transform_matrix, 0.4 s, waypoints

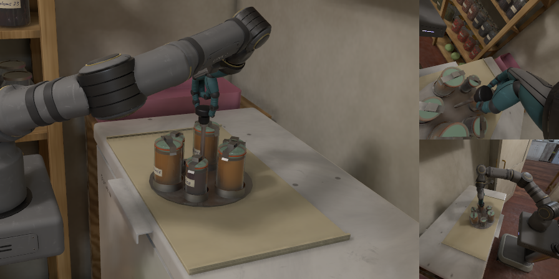R 500 57 181, 0 0 -100, -27 96 0, 22, tips 13 16 105, 12 63 106, 6 36 62. Base. Camera 71 -927 562, 38 84 -39, 92 -39 5
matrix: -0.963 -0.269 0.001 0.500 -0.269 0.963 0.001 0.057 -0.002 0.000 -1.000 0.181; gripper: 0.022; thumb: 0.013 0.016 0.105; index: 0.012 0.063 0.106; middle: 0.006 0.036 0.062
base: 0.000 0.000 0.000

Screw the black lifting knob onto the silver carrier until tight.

matrix: -0.978 0.209 0.001 0.500 0.209 0.978 -0.002 0.057 -0.001 -0.002 -1.000 0.182; gripper: 0.006; thumb: 0.014 0.030 0.102; index: 0.014 0.049 0.102; middle: 0.006 0.036 0.058
